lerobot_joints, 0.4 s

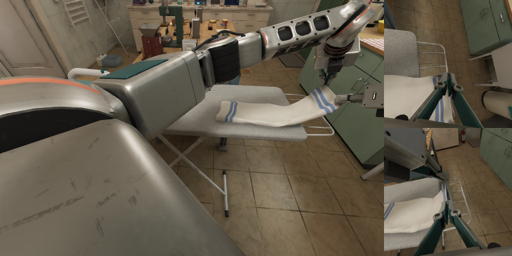R joints 96 9 -88 64 -113 46 2, 799 94 1021, 56 58 -59, 72 -69 0, 2. L joints 96 11 -73 44 -144 85 38, 881 178 1020, 58 -3 -82, 40 -86 31, 3. Torso joints 239. Camera 124 63 1328, 46 55 -69, 77 -64 0
{"right_j1.pos": 96.5, "right_j2.pos": 9.1, "right_j3.pos": -88.0, "right_j4.pos": 64.0, "right_j5.pos": -113.3, "right_j6.pos": 45.8, "right_j7.pos": 2.1, "right_grip.pos": 1, "left_j1.pos": 96.3, "left_j2.pos": 11.2, "left_j3.pos": -72.9, "left_j4.pos": 43.8, "left_j5.pos": -143.7, "left_j6.pos": 84.9, "left_j7.pos": 37.6, "left_grip.pos": 2, "t1.pos": 239.4}

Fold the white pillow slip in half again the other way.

{"right_j1.pos": 97.8, "right_j2.pos": 8.7, "right_j3.pos": -88.1, "right_j4.pos": 65.1, "right_j5.pos": -114.2, "right_j6.pos": 47.0, "right_j7.pos": 4.0, "right_grip.pos": 2, "left_j1.pos": 96.5, "left_j2.pos": 13.8, "left_j3.pos": -72.3, "left_j4.pos": 47.4, "left_j5.pos": -143.2, "left_j6.pos": 85.9, "left_j7.pos": 38.2, "left_grip.pos": 3, "t1.pos": 239.4}
